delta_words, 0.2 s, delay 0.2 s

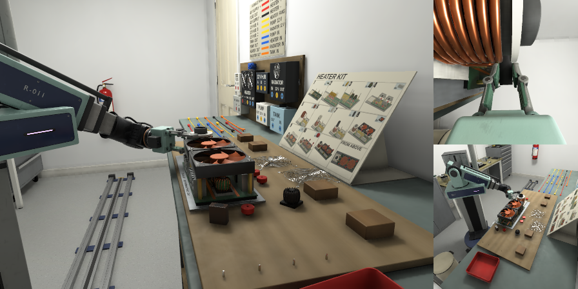R -75 187 791, 84 0 -55, 0 -100 0, 24. Base. Camera 276, -1 24 97, 100 3 0

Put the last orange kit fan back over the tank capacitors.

R right 0 tipaway 0 open 15 B500500500
